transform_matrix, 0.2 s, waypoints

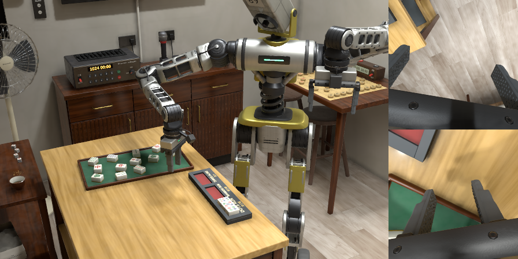R 380 -330 63, 0 0 -100, 97 -22 0, 48. L 506 197 377, 0 0 -100, 0 100 0, 110. Base. Camera 1840 98 903, -88 -21 -42, -22 97 -2
right matrix: 0.225 0.974 0.002 0.380 0.974 -0.225 0.003 -0.330 0.003 0.001 -1.000 0.063; gripper: 0.048
left matrix: -1.000 -0.001 -0.001 0.506 -0.001 1.000 -0.001 0.197 0.001 -0.001 -1.000 0.377; gripper: 0.110
base: 0.000 0.000 0.000

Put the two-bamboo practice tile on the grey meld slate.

right matrix: 0.086 0.996 -0.004 0.349 0.996 -0.086 0.000 -0.374 0.000 -0.004 -1.000 0.063
left matrix: -1.000 -0.001 0.000 0.506 -0.001 1.000 0.000 0.197 0.000 0.000 -1.000 0.377
